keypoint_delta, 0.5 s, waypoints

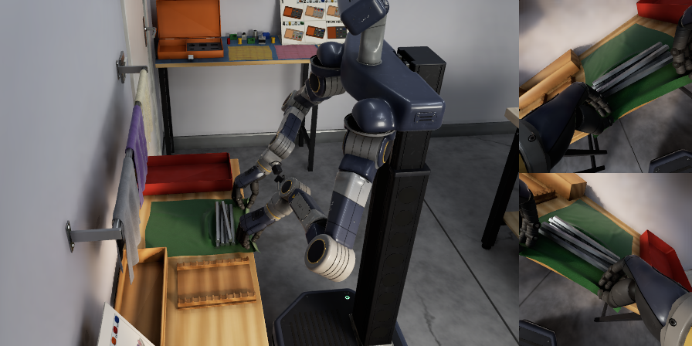R -33 1041 1417, -3 99 -14, -99 -4 -11, 6, tips 16 36 124, 21 57 126, 4 57 125, -13 57 121, -28 59 110. L -13 1042 1242, -6 99 13, 99 4 11, 6, tips 16 -36 124, 21 -57 126, 4 -57 125, -13 -57 122, -27 -59 109. Base. Camera 1057, 1 54 84, 100 -1 0

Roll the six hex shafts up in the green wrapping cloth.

R510503502496500499505501500t500500500i500499500m499498500r500500500l500500500 L510502500497499500506500501t499500500i500501500m500501501r500500500l500500500 B500500500
